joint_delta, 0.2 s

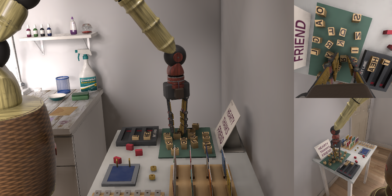R joints 4 36 29 79 0 36 91, 665 -48 57, 0 0 -100, -99 10 0, 30. Torso joints 238. Base. Camera 178 -1300 550, 27 92 -27, 95 -30 -6

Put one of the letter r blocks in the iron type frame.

R499508504496500491501500 B500500500
